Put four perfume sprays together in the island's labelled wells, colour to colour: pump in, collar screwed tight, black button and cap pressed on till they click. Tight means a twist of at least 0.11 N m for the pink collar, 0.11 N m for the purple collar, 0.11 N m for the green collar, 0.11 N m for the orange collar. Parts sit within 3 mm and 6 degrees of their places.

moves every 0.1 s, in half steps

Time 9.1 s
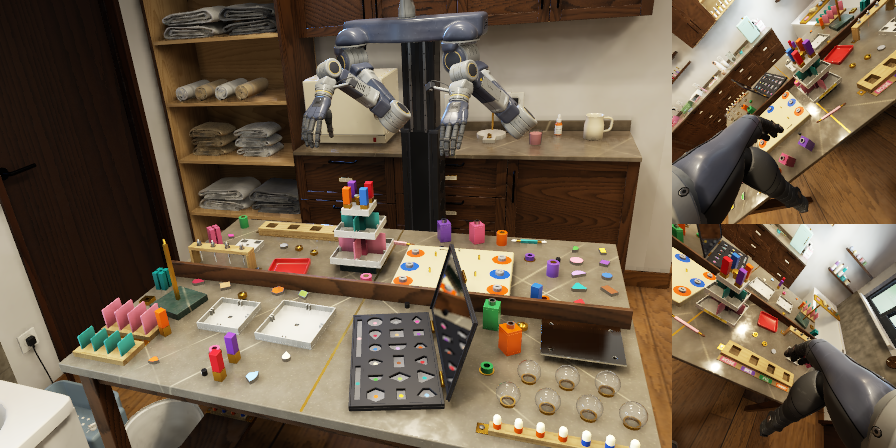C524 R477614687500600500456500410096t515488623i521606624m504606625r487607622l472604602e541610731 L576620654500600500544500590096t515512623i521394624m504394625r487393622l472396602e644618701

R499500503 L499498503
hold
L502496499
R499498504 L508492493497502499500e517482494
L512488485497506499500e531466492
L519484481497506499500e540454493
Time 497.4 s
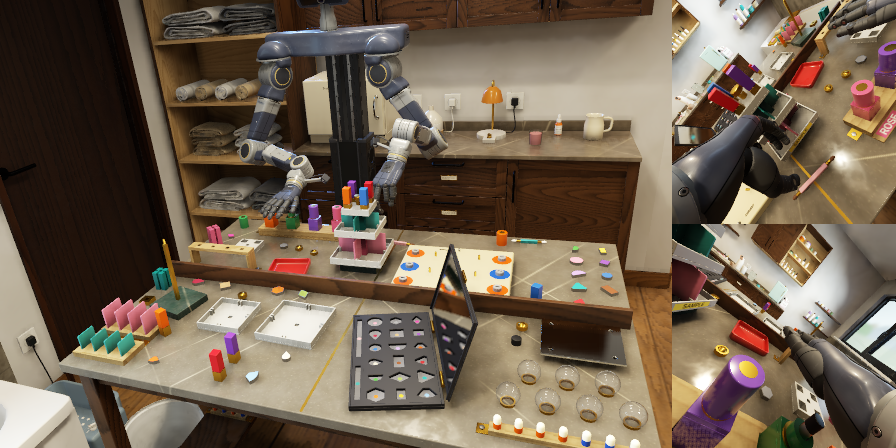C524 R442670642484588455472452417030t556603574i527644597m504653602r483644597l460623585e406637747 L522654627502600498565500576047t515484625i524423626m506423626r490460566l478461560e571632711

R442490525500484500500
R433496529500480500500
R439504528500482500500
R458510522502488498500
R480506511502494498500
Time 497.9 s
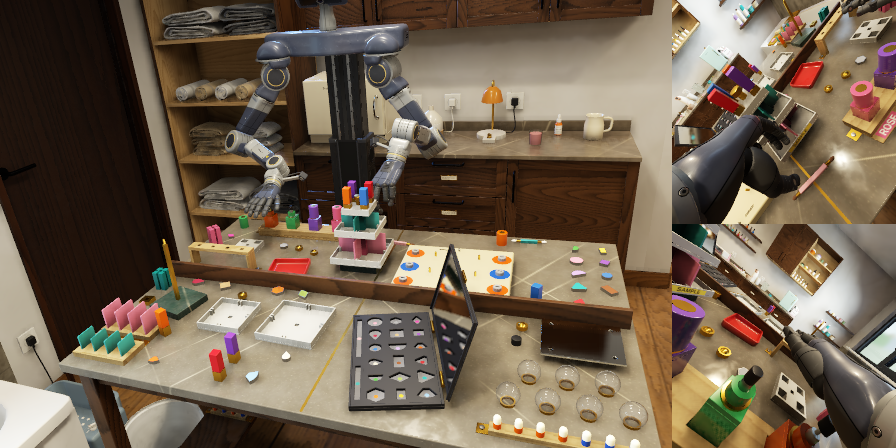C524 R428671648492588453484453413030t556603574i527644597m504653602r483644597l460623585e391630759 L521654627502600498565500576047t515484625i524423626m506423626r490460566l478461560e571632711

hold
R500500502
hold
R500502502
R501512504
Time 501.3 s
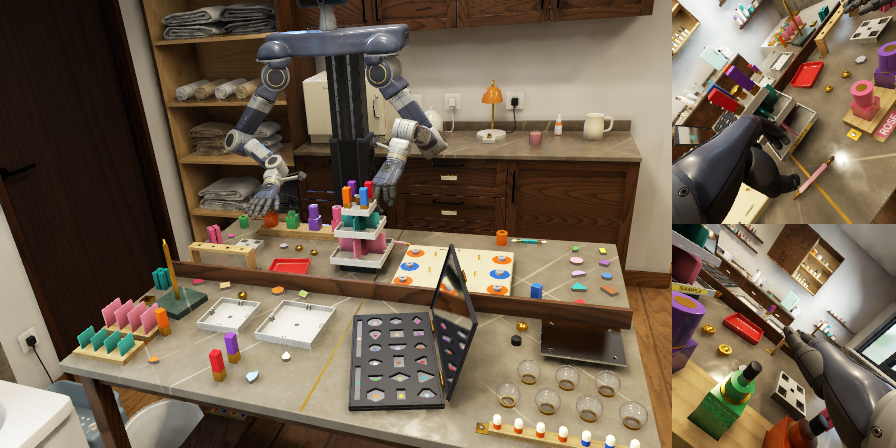C524 R428671649492588454484453413030t556603574i527644597m504653602r483644597l460623585e391630760 L522654627502600498565500576047t515484625i524423626m506423626r490460566l478461560e571632710

R500474502 L526502498500498500500
R500446502e480482486 L554504492500496500500
R500420502e471476480 L579506487500494500500
R500402502e470474476 L597510485498494502500
R500394502e473472469 L605512483498494502500
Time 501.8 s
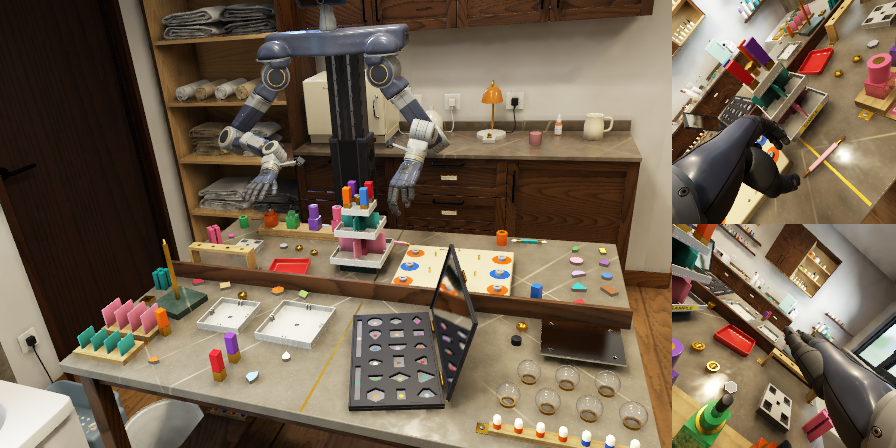C524 R428655649492588454484453413030t556603574i527644597m504653602r483644597l460623585e385625756 L537656624501600498562501578047t515484625i524423626m506423626r490460566l478461560e574631714

R503392503e476470464 L607510482498494502500
R500392502e476470458 L605510483500494502500
R498394502e477466454 L605510483500494500500
R500394502e480462447 L605510483498494500500
R498392502e482456445 L605510483498494500500
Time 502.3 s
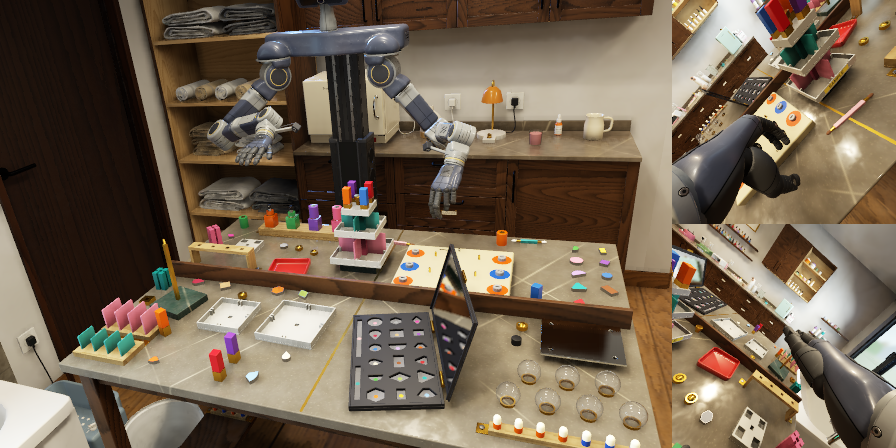C524 R428628649492588454484453413030t556603574i527644597m504653602r483644597l460623585e379616745 L563659619500600498558502581047t515484625i524423626m506423626r490460566l478461560e581626715

R495396503e480452449 L605510483500492502500
R486406503500498500500e477450462 L605510483500492502500
R466426503500492500500e469456501 L605510483498494500500
R444446506500486500500 L603510483498494500500
R418470508500480500500 L595512485498494500500
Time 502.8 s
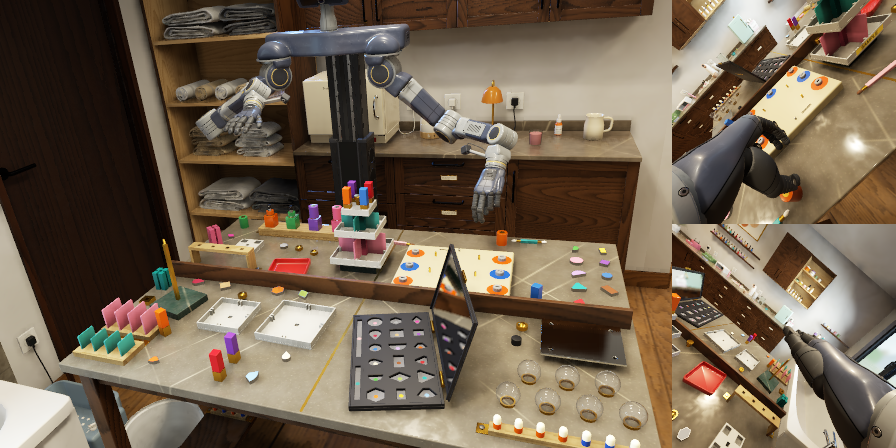C524 R422603649494589454490454412030t556603574i527644597m504653602r483644597l460623585e371604741 L596663613498600497552504585047t515484625i524423626m506423626r490460566l478461560e588617708

R402488510500474500500e467478608 L581520488498494500500
R392496510498472498500e473470610 L550534493
R389500508500472498500e480464595 L518544498
R389500508500472500500 L502532502
R391500508498472500500
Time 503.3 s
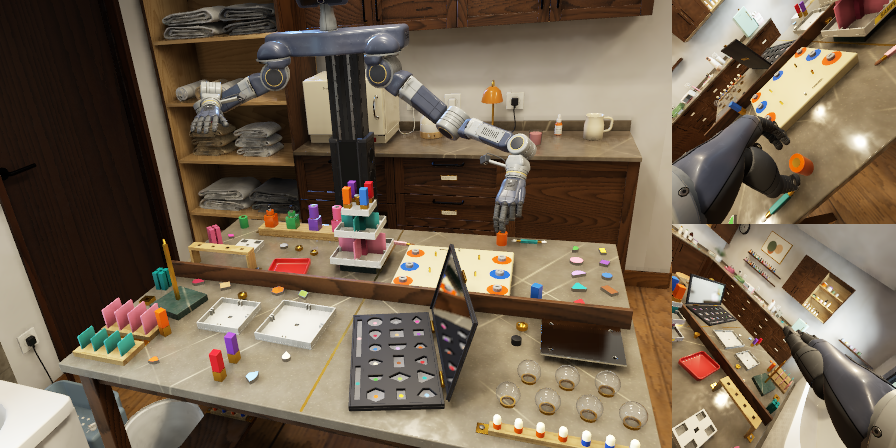C524 R393602651506589454512454412030t556603574i527644597m504653602r483644597l460623585e365595767 L607671611497600496550505586047t515484625i524423626m506423626r490460566l478461560e588614700

R397504507498474498500 L498500502
R411512507500476498500
R436530506500480500500
R456550504500486500500 L500500502
R476568503
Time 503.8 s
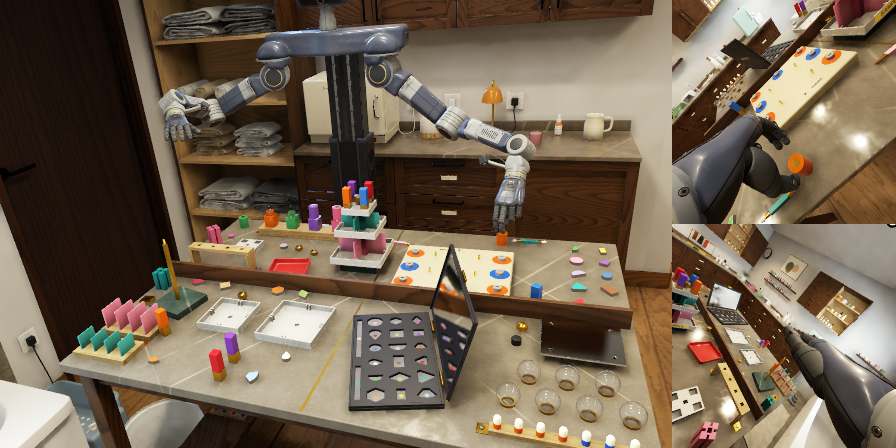C524 R372608652516588456529453417030t556603574i527644597m504653602r483644597l460623585e367601767 L607671611498600496550504586047t515484625i524423626m506423626r490460566l478461560e588614701

R491578504500498502500e521538502
R497582503e521538503
R498586502e525540503
R500588502500500500500e529542500
R498584502e528538498
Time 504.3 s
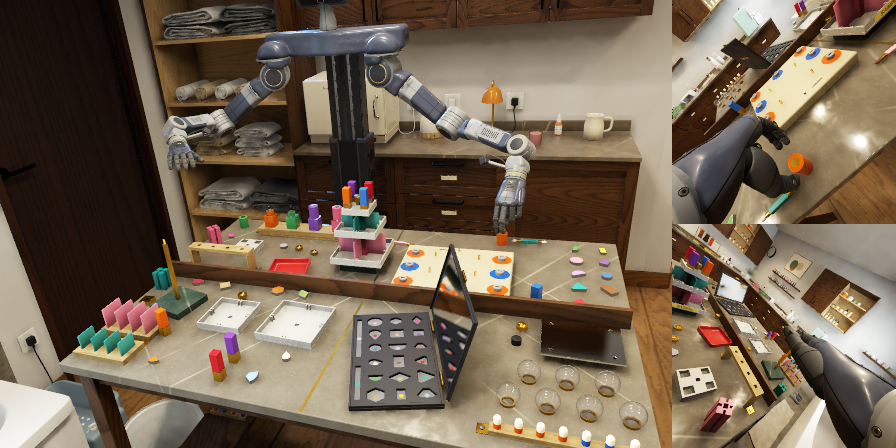C524 R371631652516588456530453417030t556603574i527644597m504653602r483644597l460623585e374612768 L607671611498600496550504587047t515484625i524423626m506423626r490460566l478461560e588614701

R500574502e524532497
R500558502e520524496
R501532504e511514495
Re502504498
hold
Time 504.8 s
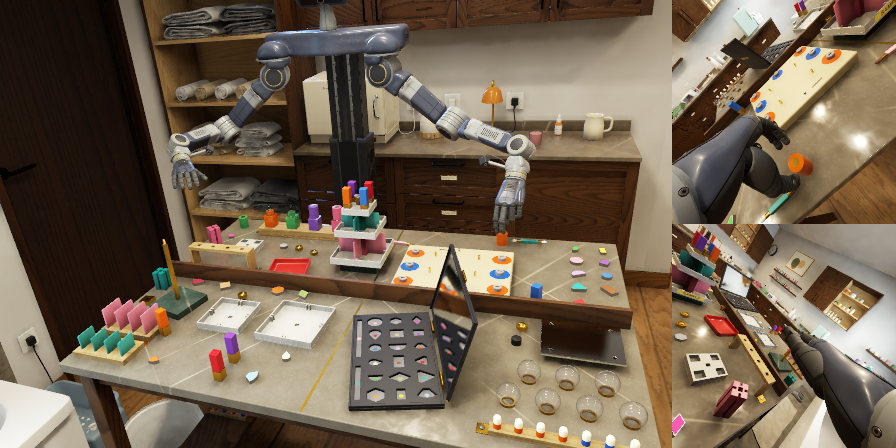C524 R371644652516588456530453417030t556603574i527644597m504653602r483644597l460623585e378618767 L607671611498600496550504587047t515484625i524423626m506423626r490460566l478461560e588614701

R498498502
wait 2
L498498502
R500498502 L497498503
L497498505
hold
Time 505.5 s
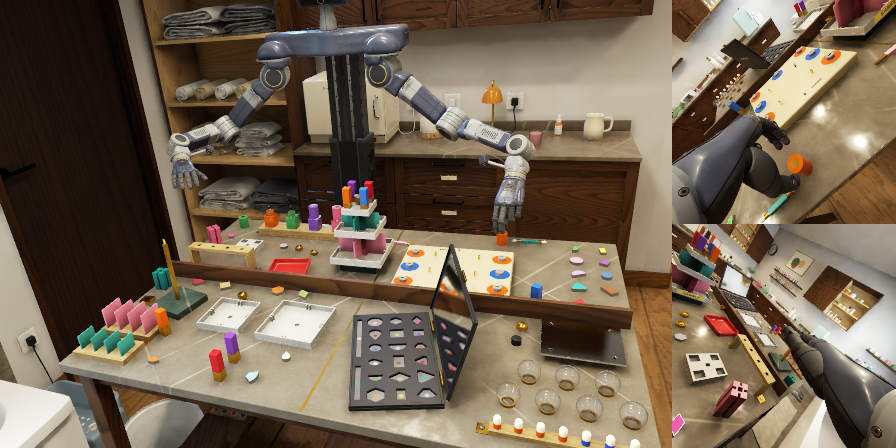C524 R371644652516588456530453417030t556603574i527644597m504653602r483644597l460623585e378618767 L607671611498600496550504587047t515484625i524423626m506423626r490460566l478461560e588614701

hold
hold
L499510504
L498520509t500493500i500505500m500505500
L497526507i500506500m500506500
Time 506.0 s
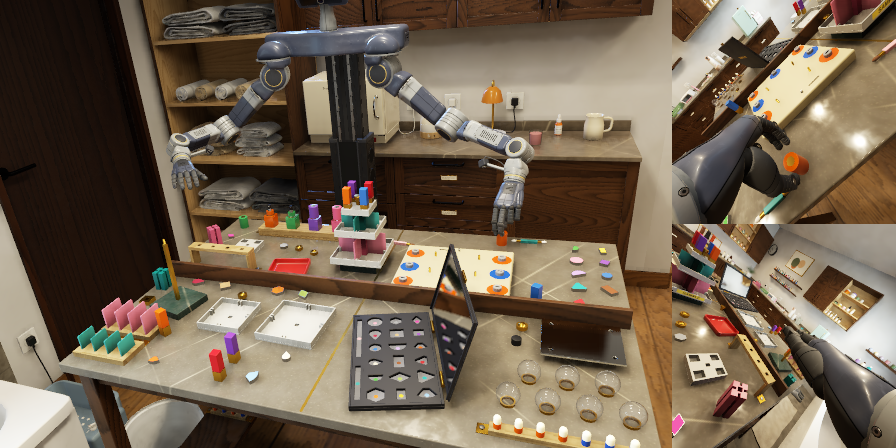C524 R371644652516588456530453417030t556603574i527644597m504653602r483644597l460623585e378618767 L607674612498600496550504587041t515481625i524425626m506425626r490460566l478461560e587615701

L501526504t500493499i500506499m500506499
L500516502t500494499i500507499m500506499
Lt500495500i500506500m500506500
hold
L498498502t500497500i500504500m500505500
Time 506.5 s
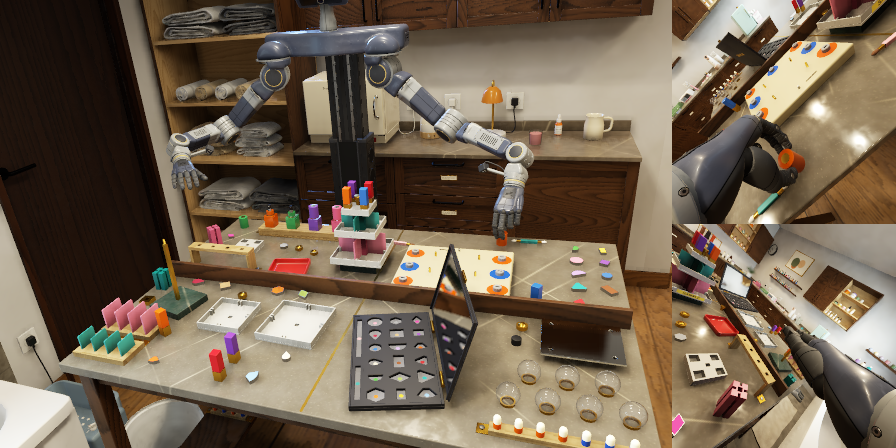C524 R371644652516588456530453417030t556603574i527644597m504653602r483644597l460623585e378618767 L607677612498600496550504586026t515475625i524434626m506433626r490460566l478461560e586616700

Lt500496499i500502499m500502499
Lt501488497i499505499m500505498r500500498l501500498
Lt502480494i499508498m500508497r500500497
Lt502478493i499510497m500510496l501500497
L500494502i499511497m499511496r500500497
L500472502r500500497l501500498e510492508
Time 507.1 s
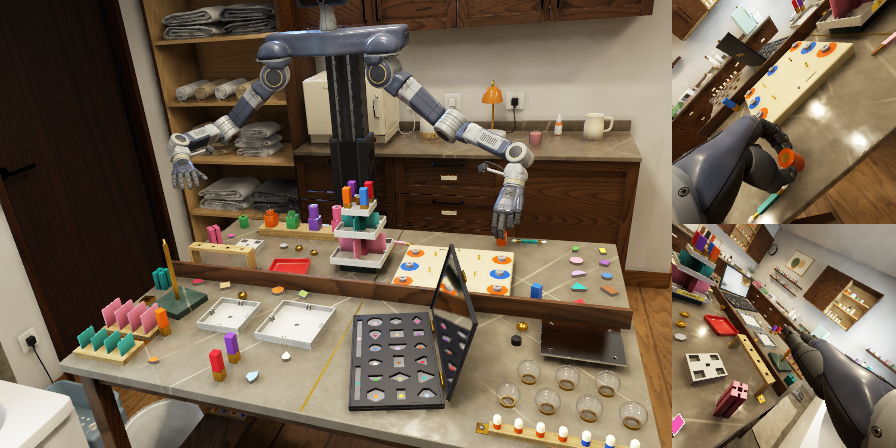C524 R371644652516588456530453417030t556603574i527644597m504653602r483644597l460623585e378618767 L607677612498600496550504587023t515472624i524434625m506434625r490460563l479460557e586616701

L500444502i498511497l500500498e518486515
L498416502r500500497l500500498
L499398504
L499388504r500499497l500499498
L495392503
